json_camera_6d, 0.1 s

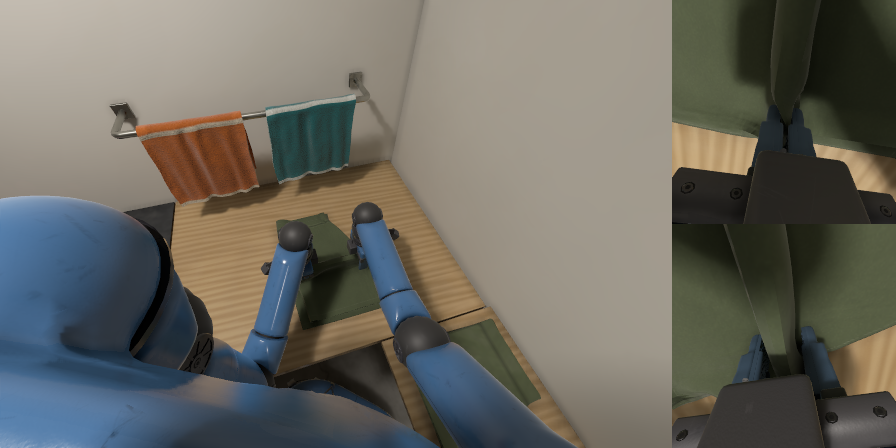R 80 118 858, 0 61 79, -30 -75 59, 34. L -99 149 800, -3 53 85, 29 81 -50, 8. Base. Head 25 52. Camera 1406, 0 -62 -79
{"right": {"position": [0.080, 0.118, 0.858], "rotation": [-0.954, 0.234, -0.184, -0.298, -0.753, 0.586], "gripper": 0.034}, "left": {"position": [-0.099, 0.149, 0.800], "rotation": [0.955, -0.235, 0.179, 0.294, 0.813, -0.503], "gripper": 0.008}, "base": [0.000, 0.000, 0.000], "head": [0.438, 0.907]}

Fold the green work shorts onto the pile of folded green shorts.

{"right": {"position": [0.081, 0.119, 0.860], "rotation": [-0.955, 0.235, -0.184, -0.298, -0.752, 0.587], "gripper": 0.033}, "left": {"position": [-0.099, 0.149, 0.801], "rotation": [0.956, -0.235, 0.179, 0.294, 0.812, -0.504], "gripper": 0.005}, "base": [0.000, 0.000, 0.000], "head": [0.436, 0.906]}
